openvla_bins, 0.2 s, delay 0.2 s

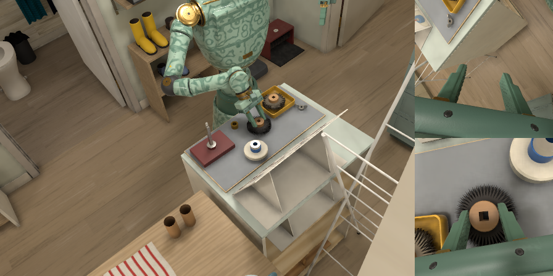R 216 -73 1547, 47 80 37, -74 59 -34, 42. L 498 -503 1596, -2 93 37, 35 -34 87, 52. Base. Camera 2113, -15 -63 -76

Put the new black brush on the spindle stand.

114 116 107 128 128 128 75 128 128 128 128 128 128 120 128 128 128
